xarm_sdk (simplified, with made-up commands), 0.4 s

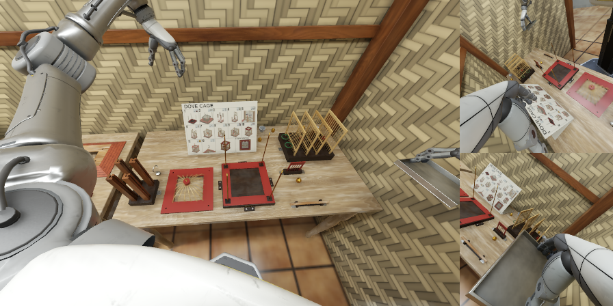R 557 -508 326, 0 1 -100, 85 53 1, 104, tips 8 -14 132, 26 121 131, 4 121 133, -11 113 131. L 678 477 479, -5 25 -97, -16 95 25, 104, tips 9 10 133, 25 -112 135, 6 -113 135, -11 -113 131. Base. Camera 129 23 735, 61 20 -77, 31 -95 0
right.set_servo_cartesian([556.6, -508.1, 326.3, 179.7, -0.5, 121.8])
right.set_gripper_position(850)
right.move_thumb(8.2, -14.1, 131.5)
right.move_index(25.8, 121.4, 130.6)
right.move_middle(4.3, 120.9, 133.3)
right.move_ring(-11.4, 113.2, 131.3)
left.set_servo_cartesian([678.3, 477.4, 479.1, 165.3, -0.3, -170.3])
left.set_gripper_position(850)
left.move_thumb(8.8, 10.0, 133.1)
left.move_index(24.9, -112.4, 134.9)
left.move_middle(6.5, -112.6, 135.3)
left.move_ring(-11.3, -113.2, 131.3)
base.move(0.0, 0.0, 0.0)

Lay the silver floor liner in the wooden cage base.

right.set_servo_cartesian([557.4, -511.0, 325.1, 179.7, -0.5, 121.8])
right.move_thumb(6.0, -35.2, 120.5)
right.move_index(26.7, 132.8, 125.8)
right.move_middle(4.1, 132.6, 129.4)
right.move_ring(-11.4, 113.0, 131.4)
left.set_servo_cartesian([679.1, 474.2, 479.9, 165.2, -0.3, -170.4])
left.move_thumb(8.8, 9.9, 133.1)
left.move_index(24.9, -112.5, 134.8)
left.move_middle(6.5, -112.5, 135.3)
base.move(-4.9, 10.9, 1.5)
